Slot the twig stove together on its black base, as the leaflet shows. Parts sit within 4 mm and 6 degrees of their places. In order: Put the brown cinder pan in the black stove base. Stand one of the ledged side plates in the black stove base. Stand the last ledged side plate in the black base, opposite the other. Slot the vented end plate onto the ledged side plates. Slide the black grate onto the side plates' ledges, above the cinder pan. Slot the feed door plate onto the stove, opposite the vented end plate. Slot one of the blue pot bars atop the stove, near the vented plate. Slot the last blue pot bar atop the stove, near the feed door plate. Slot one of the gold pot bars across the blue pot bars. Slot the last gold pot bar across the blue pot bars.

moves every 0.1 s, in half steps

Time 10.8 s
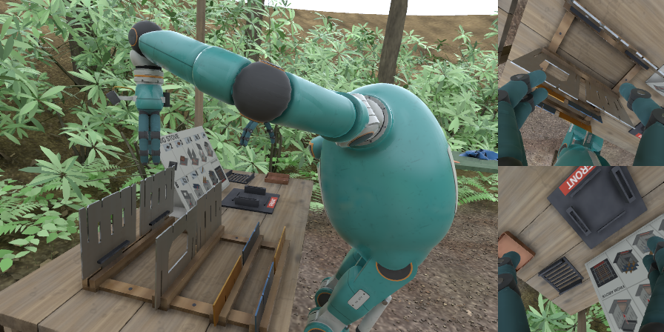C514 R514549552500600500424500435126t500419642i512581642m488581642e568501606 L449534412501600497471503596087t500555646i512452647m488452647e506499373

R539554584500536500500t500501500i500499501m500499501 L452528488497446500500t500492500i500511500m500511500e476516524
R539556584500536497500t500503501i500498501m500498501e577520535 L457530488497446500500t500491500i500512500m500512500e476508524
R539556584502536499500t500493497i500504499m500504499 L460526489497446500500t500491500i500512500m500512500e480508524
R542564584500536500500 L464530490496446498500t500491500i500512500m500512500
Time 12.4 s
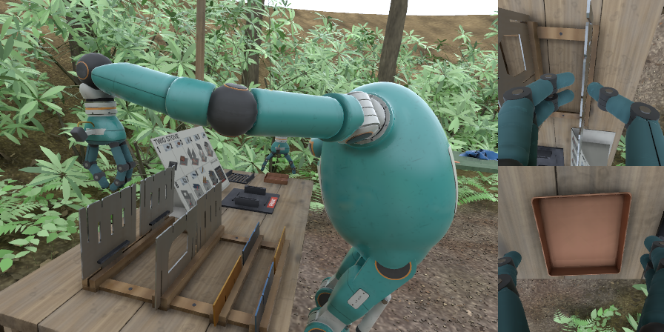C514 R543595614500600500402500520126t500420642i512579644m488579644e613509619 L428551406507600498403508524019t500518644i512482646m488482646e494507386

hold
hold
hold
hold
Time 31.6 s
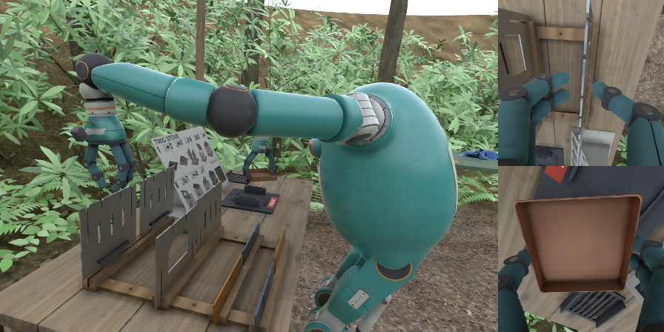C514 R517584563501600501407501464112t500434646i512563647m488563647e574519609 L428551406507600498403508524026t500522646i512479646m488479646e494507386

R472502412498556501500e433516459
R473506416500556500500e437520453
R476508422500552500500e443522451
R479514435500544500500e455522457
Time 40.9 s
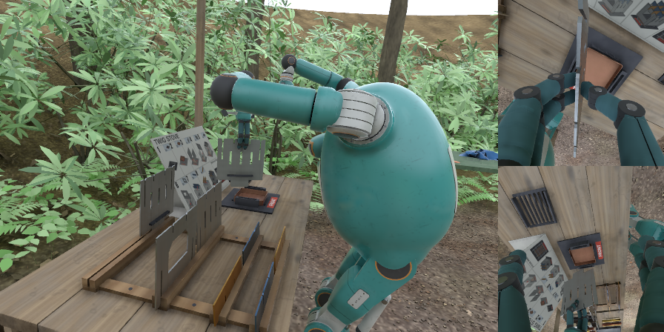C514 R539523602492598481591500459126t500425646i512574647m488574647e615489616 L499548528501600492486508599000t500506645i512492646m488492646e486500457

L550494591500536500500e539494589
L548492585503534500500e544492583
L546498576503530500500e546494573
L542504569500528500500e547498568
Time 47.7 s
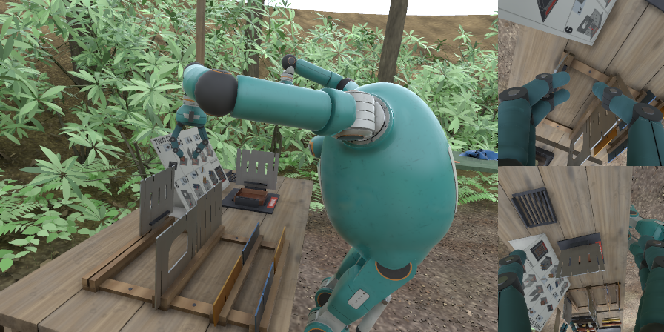C514 R539522602492598481591500459126t500425646i512574647m488574647e615489616 L455547474492600500599508512026t500522645i512479646m488479646e486500405

L437496415498548501500
L442500421500544500500
L455512438499534498500
L470524460498522501500
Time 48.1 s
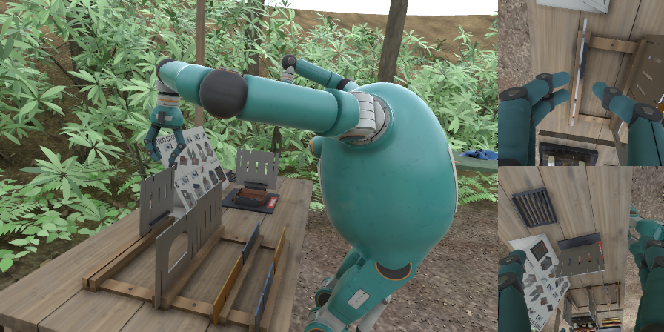C514 R539522602492598481591500459126t500425646i512574647m488574647e615489616 L443547458492600502598508483026t500522645i512479646m488479646e490500395

L485520481498512501500
hold
L500500500
hold
L500502500t500496500i500503500m500503500
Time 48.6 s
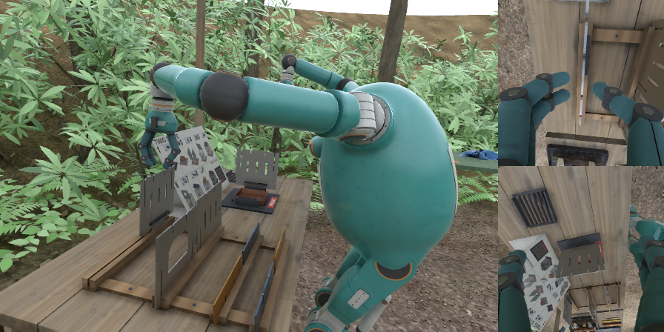C514 R539522602492598481591500459126t500425646i512574647m488574647e615489616 L440550455492600502597509475026t500522645i512479646m488479646e490501394

L500516500t500495500i500504500m500504500
L501532502502500499500t500495500i500504500
L501540502t500495500i500504500m500504500
L500540500t500495500i500504500m500504500
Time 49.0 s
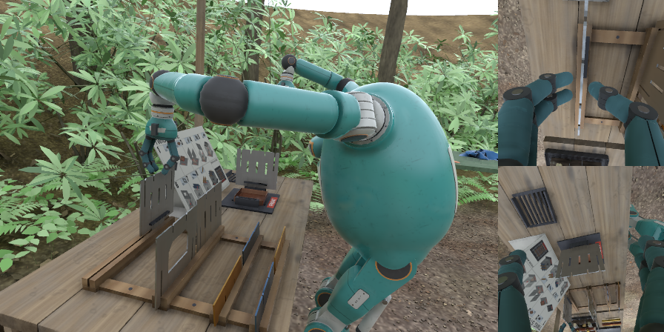C514 R539522602492598481591500459126t500425646i512574647m488574647e615489616 L440556455492600503597508475017t500517645i512483646m488483646e490503394

L500538500t500495500i500504500m500504500
L500534500t500495500i500504500m500504500
L500520500t500495500i500504500m500504500
Lt500495500i500504500m500504500
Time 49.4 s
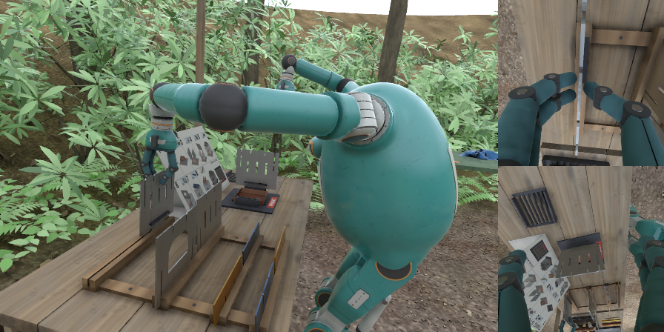C514 R539522602492598481591500459126t500425646i512574647m488574647e615489616 L440563455492600502597508475007t500512645i512487646m488487646e490506394

Lt500495500i500504500m500504500
Lt500496500i500504500m500504500
L500500500t500500499i500505500m500505500
Lt500495497i500504498m500503498
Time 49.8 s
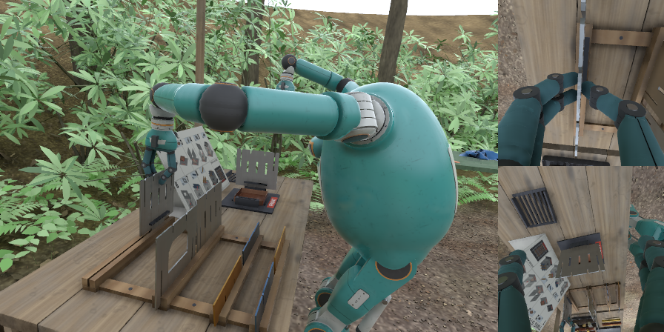C514 R539522602492598481591500459126t500425646i512574647m488574647e615489616 L440563455492600503597508475000t500508646i512491647m488491647e490506394

Lt500485492i500510495m500510495
Lt500476486i500515492m500515492
Lt500475485i500517491m500517491
Lt500477486
L500496500
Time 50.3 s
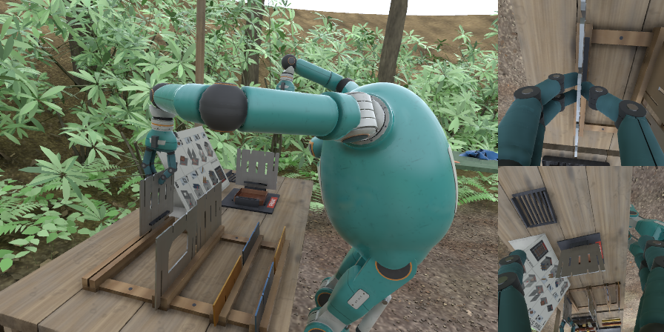C514 R539522602492598481591500459126t500425646i512574647m488574647e615489616 L440563455492600503597508475000t500506644i512492646m488492646e490506394

L500482500
L501462502501498502500
L503434503
L507414505500496500500e503462503
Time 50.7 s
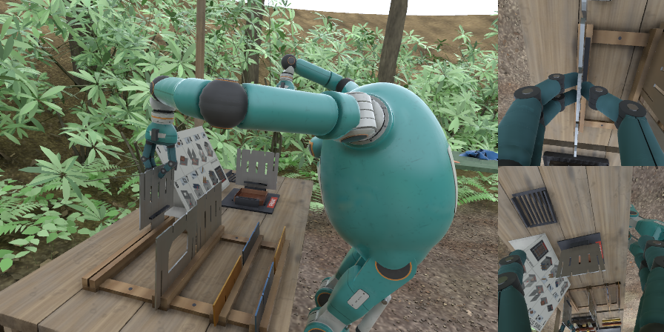C514 R539522602492598481591500459126t500425646i512574647m488574647e615489616 L441556455492600503597509476000t500506645i512492646m488492646e490504393

L512406508500492500500e499458511
L518408513500490500500
L526412520500484500500
L538416528499476498500
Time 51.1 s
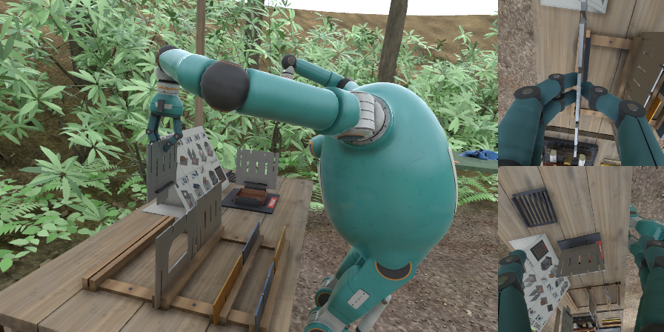C514 R539522602492598481591500459126t500425646i512574647m488574647e615489616 L444537458491600502598509485000t500506644i512492646m488492646e490496396

L551428538499468498500
L563442547500460500500
L571458553500454500500e497466525
L578470558500450500500e498458532
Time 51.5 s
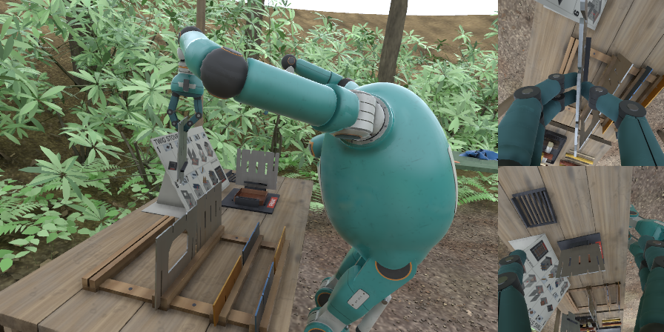C514 R539522602492598481591500459126t500425646i512574647m488574647e615490616 L458525467491600500599509513000t500506644i512492646m488492646e489489401

L580484564500446500500e493474539
L580492567500444500500e489482550
L576504569500444497500e487488557
L572512573502444499500e487490564
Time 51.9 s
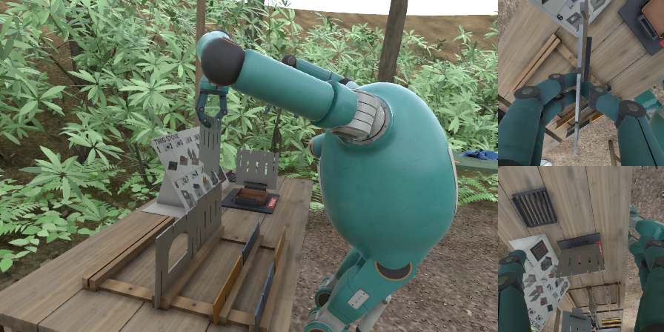C514 R539522602492598481591500459126t500425646i512574647m488574647e615490616 L473524479492600496588509547000t500506644i512492646m488492646e487485412

L566524575500444500500e488494568
L560530578500446500500
L557538577502448499500
L556544576502452499500
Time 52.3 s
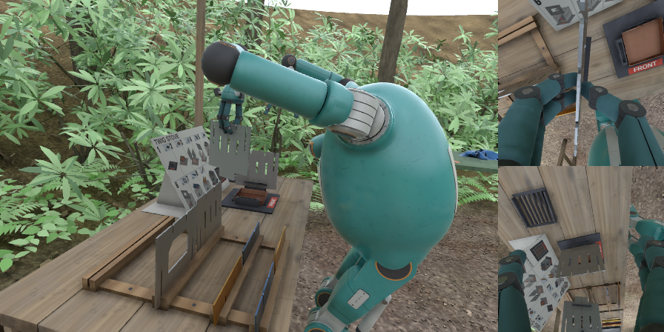C514 R539522602492598481591500459126t500425646i512574647m488574647e615489616 L489531498495600494558508581000t500506644i512492646m488492646e485485428

L553546573500458500500
L552546568501462502500
L547546562503466500500
L543548553502472499500
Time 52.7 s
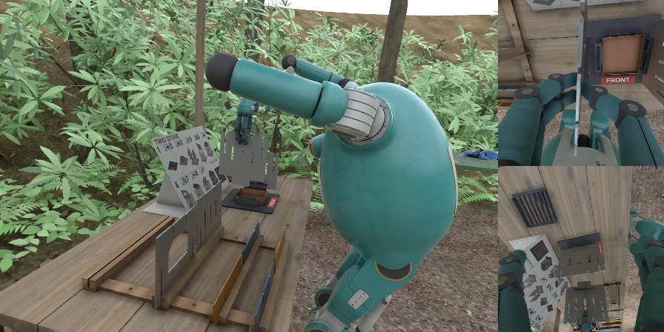C514 R539522602492598481591500459126t500425646i512574647m488574647e615489616 L499541512497600493535508593000t500506644i512492646m488492646e485489444

L531548539500482500500
L522544524500488500500
L511532514t500478487i500518490
L504520505
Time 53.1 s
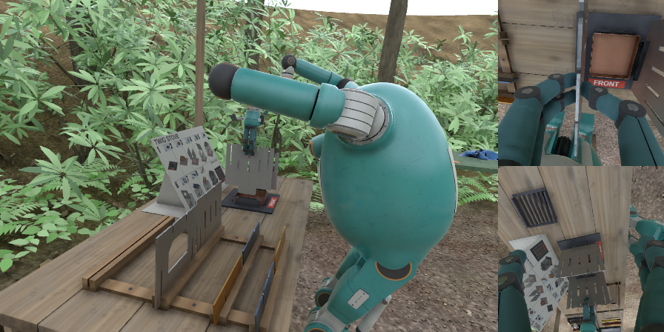C514 R539522602492598481591500459126t500425646i512574647m488574647e615489616 L505552519498600493523508597000t500506644i512492646m488492646e486494452

L503508500
L502500499
hold
hold
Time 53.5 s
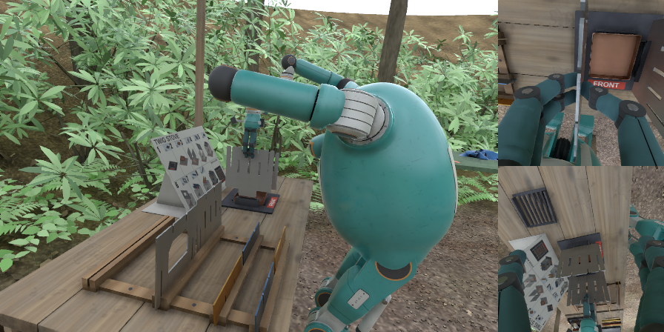C514 R539522602492598481591500459126t500425646i512574647m488574647e615489616 L505554519498600493523507597000t500506645i512492646m488492646e485495452

L500496500
L501498502500498500500
L501500502
L503504500
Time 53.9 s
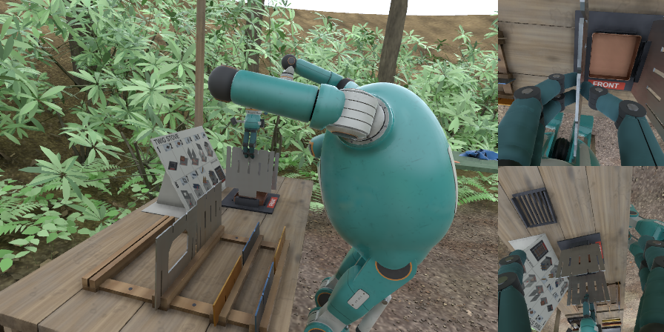C514 R539522602492598481591500459126t500425646i512574647m488574647e615489616 L505555520498600493522507597000t500506645i512492646m488492646e485495452

L502506499e500498500
L502506499
L500504500
L500506500
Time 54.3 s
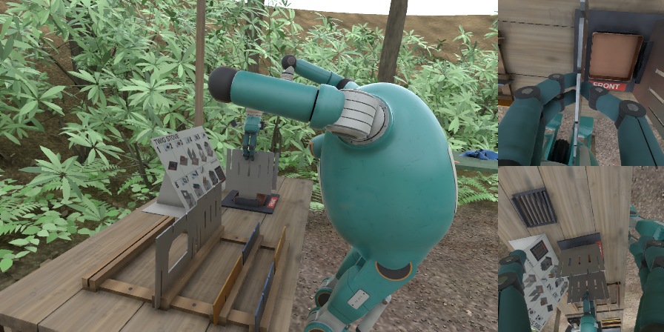C514 R539522602492598481591500459126t500425646i512574647m488574647e615490616 L505557520498600493522507597000t500506645i512492646m488492646e485495452

L500508500
L500508500
L500506500
L502504499
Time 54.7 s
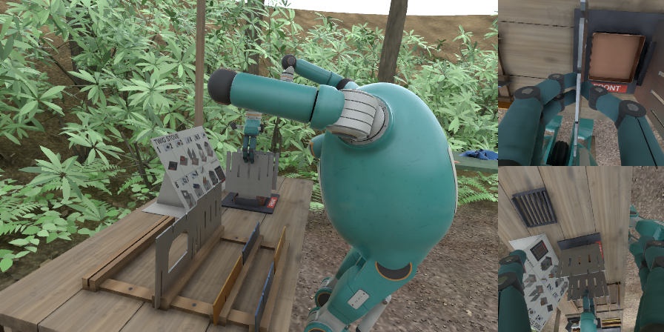C514 R539522602492598481591500459126t500425646i512574647m488574647e615490616 L505560520498600493522507597000t500506645i512492646m488492646e485497452

L502506499
L500506500
L500506500
L500504500
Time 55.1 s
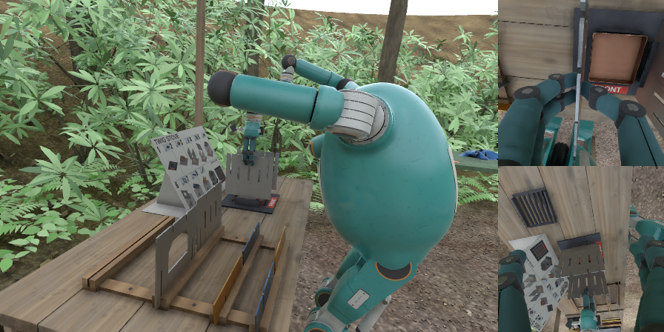C514 R539522602492598481591500459126t500425646i512574647m488574647e615490616 L505562519498600493522507597000t500506645i512492646m488492646e485498452

L502504499
L502502499
L500500500
L500498500
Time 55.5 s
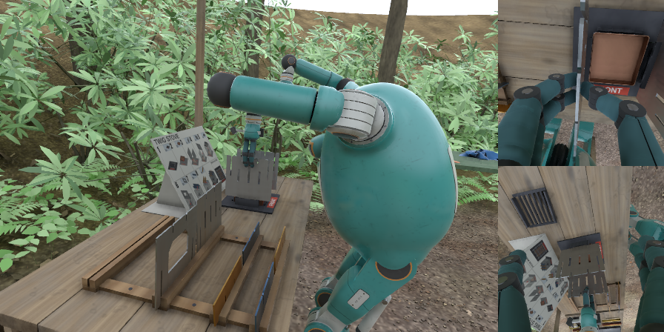C514 R539522602492598481591500459126t500425646i512574647m488574647e615490616 L505563519498600493522507597000t500506645i512492646m488492646e485499452

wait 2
L500502500t500484491i500514493m500514493
Lt500494497i500505498m500505498
L502500499499500498500t500501500i500499500m500499500
L502494499t500502500i500498500m500498500
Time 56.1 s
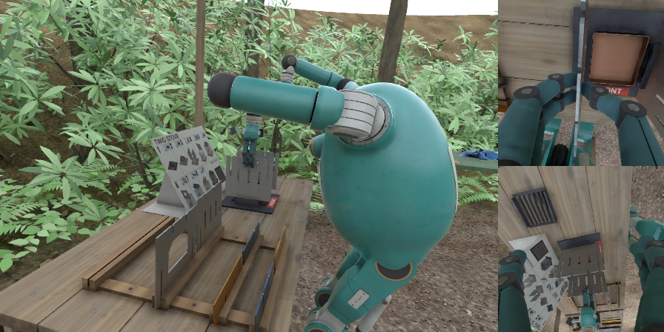C514 R539522602492598481591500459126t500425646i512574647m488574647e615490616 L505564519499600493522507597000t500507645i512491646m488491646e485499452

L499466498500498500500t500503500i500497500m500497500
L498436494500494500500t500504500i500496500m500496500
L491430476500482500500t500513500i500489500m500489500
L484442454500468500500i500491500m500491500
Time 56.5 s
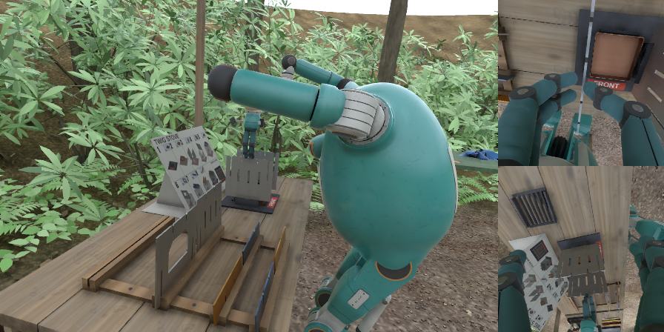C514 R539522602492598481591500459126t500425646i512574647m488574647e615490616 L505553517499600493515507599010t500513645i512486646m488486646e485493449

L473468429500454500500
L468492410499444498500e492484404
L465504400499442498500
L465504400500442500500
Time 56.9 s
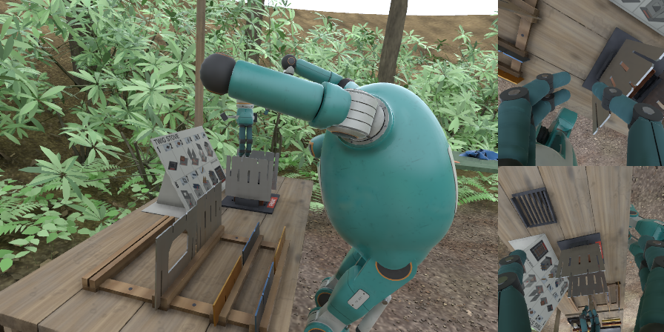C514 R539523602492598481591500459126t500425646i512574647m488574647e615490616 L498549499502600493477507597025t500522645i512480646m488480646e483490429

L465506400500442500500
L465506400497444500500i500499500
L464506401497444500500
L464508401499444498500
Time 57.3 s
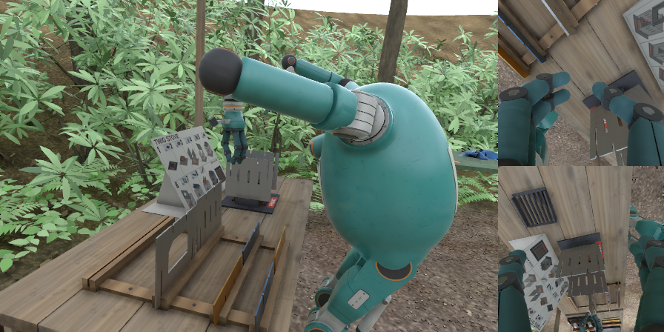C514 R539522602492598481591500459126t500425646i512574647m488574647e615490616 L490550477505600495438507578026t500522645i512479646m488480646e488490405

L465508400500442500500
L467508401498442501500e549492411
L467510405497444500500e551490420
L471516413499448498500e548494433
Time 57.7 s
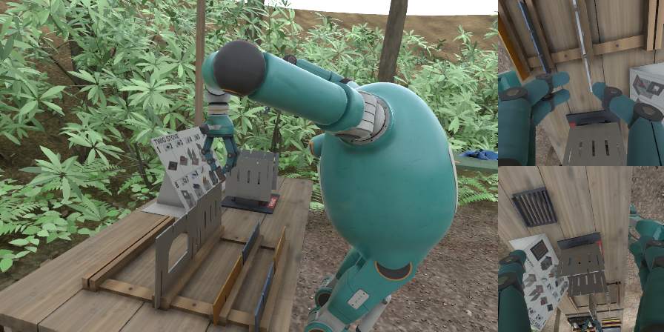C514 R539522602492598481591500459126t500425646i512574647m488574647e615489616 L483552458507600497413507549026t500522645i512479646m488480646e498488385

L477526434500462500500
L483530457498476501500
L494522479498488501500
hold
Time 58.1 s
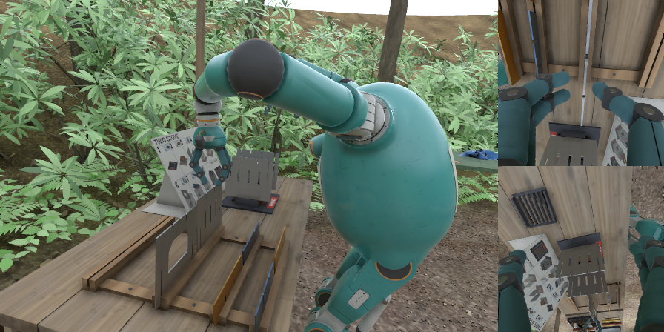C514 R539522602492598481591500459126t500425646i512574647m488574647e615489616 L479558445508600499403508524026t500522645i512479646m488480646e504489378

hold
hold
hold
L498518501t500499500i500502500m500501500
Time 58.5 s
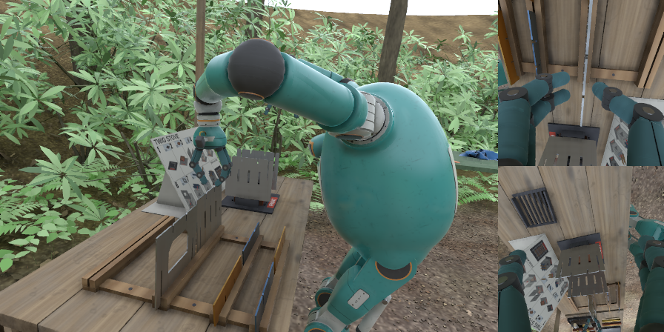C514 R539522602492598481591500459126t500425646i512574647m488574647e615489616 L479558445507600499403507524026t500522645i512479646m488480646e504489378

L496534501500502500500t500496500i500504500m500504500
L496540501
L498538501t500496500i500504500m500504500
L500536500t500496500i500504500m500504500
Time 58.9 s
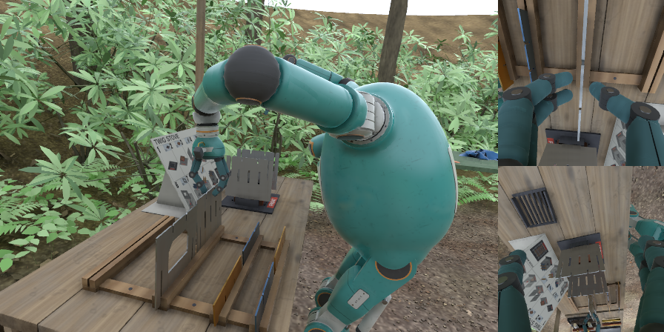C514 R539522602492598481591500459126t500425646i512574647m488574647e615489616 L478566445508600499403508525018t500518645i512483646m488483646e502492379

L502534499t500496500i500504500m500504500
L500520500t500496500i500504500m500504500
L500506500t500496500i500504500m500504500
L500500500t500496500i500504500m500504500
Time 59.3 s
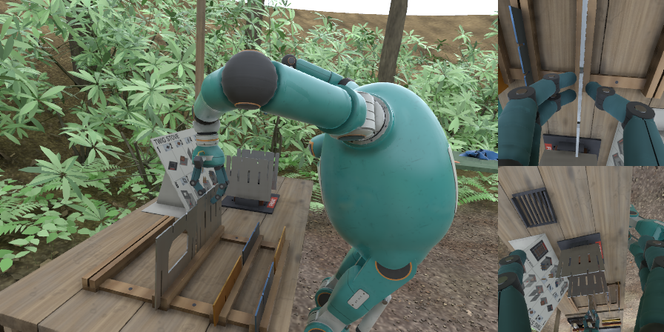C514 R539522602492598481591500459126t500425646i512574647m488574647e615489616 L478570445507600499403508525009t500513645i512487646m488488646e501493379

Lt500496500i500504500m500504500
Lt500496500i500504500m500504500
Lt500496500i500504500m500504500
Lt500496500i500504500m500504500
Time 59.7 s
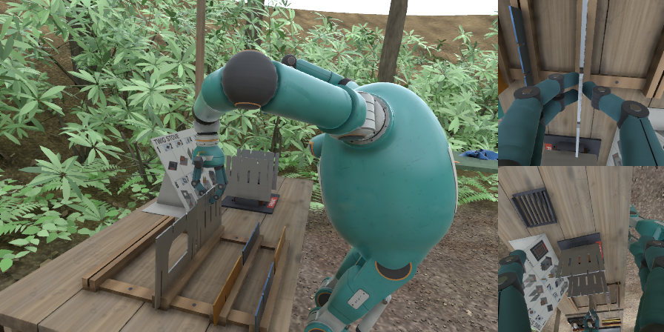C514 R539522602492598481591500459126t500425646i512574647m488574647e615489616 L478570445507600499403507525000t500509646i512492647m488492647e501493379

Lt500500499i500501500m500501500
Lt500491496i500506497m500507497
Lt500482490i500513493m500513493
Lt500476486i500518490m500518490
Li500517491
Li500517491m500518491
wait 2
L500482500
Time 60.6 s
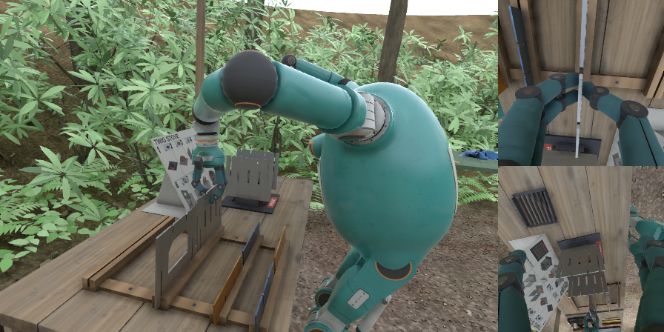C514 R539522602492598481591500459126t500425646i512574647m488574647e615489616 L479570445508600499403508525000t500507644i512493646m488493646e501494379

L500462503
L499438506
L501416507
L501406514
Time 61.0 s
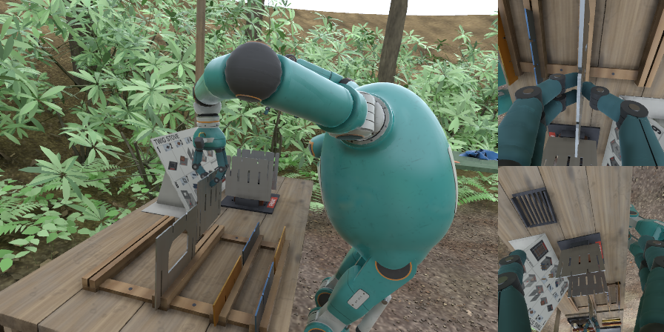C514 R539522602492598481591500459126t500425646i512574647m488574647e615489616 L479559446507600499403507525000t500507644i512493646m488493646e503490378

L500408523e497474518
L502412534e487476528
L505414545e482476535
L508422558e472480548
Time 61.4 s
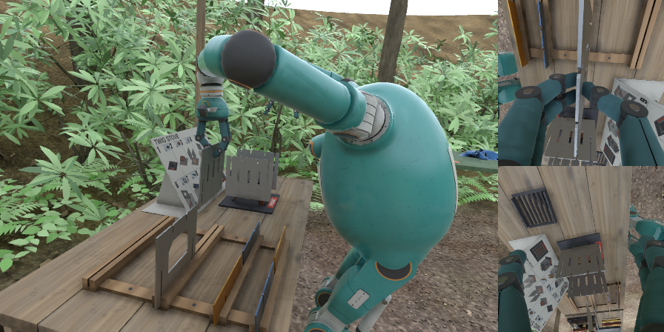C514 R539523602492598481591500459126t500425646i512574647m488574647e615490616 L480538454507600499403508525000t500507644i512493646m488493646e500485383

L510426569e466478560
L512436578e465476572
L511444586e467474580
L513452592
